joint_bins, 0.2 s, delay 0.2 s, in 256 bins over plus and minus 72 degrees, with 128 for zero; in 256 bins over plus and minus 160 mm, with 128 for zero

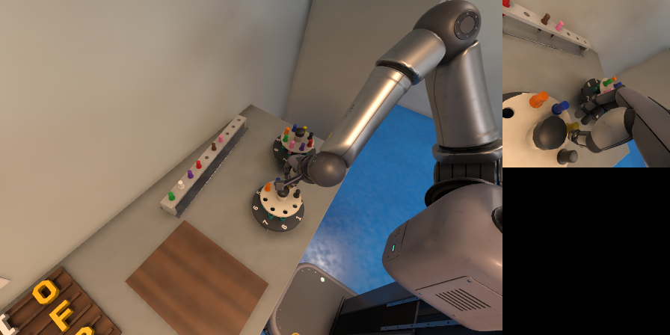R joints 140 13 47 130 -85 -74 147, 385 -57 120, 0 0 -100, 65 -76 0, 16, tips 12 23 105, 21 51 105, 5 52 106, -8 35 47. Torso joints 771. Base. Camera 304 323 630, 30 -54 -79, -82 -57 8

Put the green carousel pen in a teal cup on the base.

123 125 131 115 124 132 111 54 128 128 128 127 129 128 128 128 128 128 129 130 128 128 128 128
